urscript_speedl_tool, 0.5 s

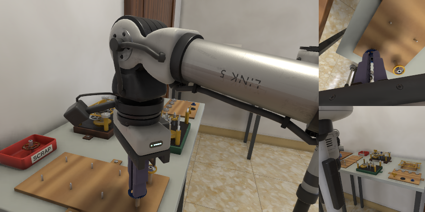R -24 235 270, 0 100 0, -47 0 88, 8. Base. Camera 294, 2 33 94, 100 -6 0

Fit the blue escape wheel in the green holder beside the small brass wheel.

speedl(in_tool([-0.064, 0.062, -0.083, 0.00, 0.00, 0.41]), a=5)
rq_move(240)
set_base([0.000, 0.000, 0.000])
